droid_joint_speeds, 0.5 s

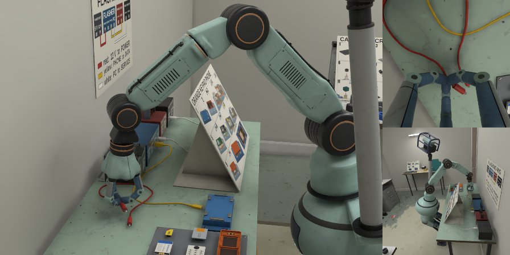R joints -21 28 92 -9 46 -107, 499 182 833, 9 -2 -100, -69 72 -7, 0, tips 0 -5 132, 8 5 130, -5 2 132. Torso joints 161. Base. Camera 179 1260 1472, 12 -93 -36, -99 -14 2

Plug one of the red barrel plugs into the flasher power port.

[0.17, -0.24, 0.29, 0.08, -0.05, 0.58, 0.93, 0.000, 0.000, 0.000, 0.000, 0.000, 0.000, 0.000, 0.000, 0.000, 0.000, 0.000, 0.000, 0.000]
